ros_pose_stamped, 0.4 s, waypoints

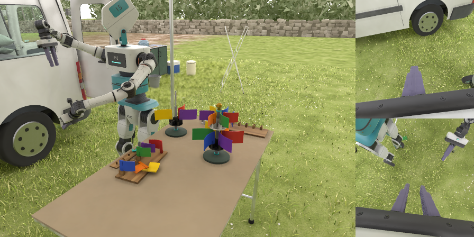R 479 -246 1217, -6 19 -98, 95 32 0, 31. L 611 11 867, 7 -74 -67, -100 -10 1, 0. Base. Camera 1300 1514 1527, -71 -59 -38, -63 77 -1
right_pose: {position: {x: 0.4787, y: -0.2458, z: 1.2170}, orientation: {x: -0.582, y: -0.807, z: -0.060, w: 0.080}}
right_gripper: {position: 0.0314}
left_pose: {position: {x: 0.6111, y: 0.0113, z: 0.8668}, orientation: {x: 0.678, y: -0.612, z: 0.300, w: 0.275}}
left_gripper: {position: 0.0000}
base: {forward: 0.0000, left: 0.0000, turn_left: 0.000}

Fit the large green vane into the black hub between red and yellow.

right_pose: {position: {x: 0.4785, y: -0.2459, z: 1.1174}, orientation: {x: -0.582, y: -0.807, z: -0.060, w: 0.080}}
left_pose: {position: {x: 0.6164, y: 0.0121, z: 0.7598}, orientation: {x: 0.697, y: -0.573, z: 0.319, w: 0.291}}
base: {forward: -0.0002, left: 0.0000, turn_left: 0.000}
